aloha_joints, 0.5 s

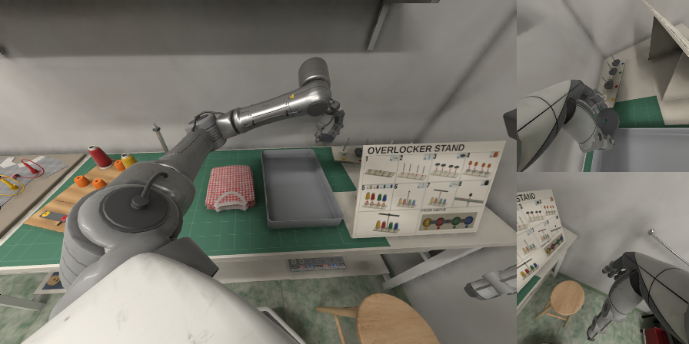R joints 133 59 -93 134 -68 102 -31, 350 -162 322, 0 0 -100, 54 -84 0, 104, tips 9 -10 133, 25 112 135, 7 113 135, -11 113 131. L joints 58 51 -38 111 58 -85 39, 694 196 204, 0 1 -100, -94 35 0, 50, tips 13 -17 134, 26 -84 135, 7 -82 135, -11 -47 60. Torso joints 649. Base. Camera 121 51 551, 56 45 -70, 62 -78 0
[1.017, 0.897, -0.658, 1.940, 1.007, -1.483, 0.686, 0.48, 0.013, -0.017, 0.134, 0.026, -0.084, 0.135, 0.007, -0.082, 0.135, -0.011, -0.047, 0.060, 2.328, 1.037, -1.617, 2.338, -1.189, 1.778, -0.543, 1.00, 0.009, -0.010, 0.133, 0.025, 0.112, 0.135, 0.007, 0.113, 0.135, -0.011, 0.113, 0.131, 0.649, 0.000, 0.000, 0.000]

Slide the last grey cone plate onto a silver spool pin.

[1.015, 0.900, -0.656, 1.946, 1.006, -1.482, 0.688, 0.34, 0.014, -0.031, 0.132, 0.025, -0.077, 0.134, 0.007, -0.074, 0.133, -0.011, -0.046, 0.060, 2.331, 1.035, -1.616, 2.339, -1.186, 1.778, -0.540, 1.00, 0.009, -0.010, 0.133, 0.025, 0.112, 0.135, 0.007, 0.113, 0.135, -0.011, 0.113, 0.131, 0.649, 0.026, -0.006, -0.109]
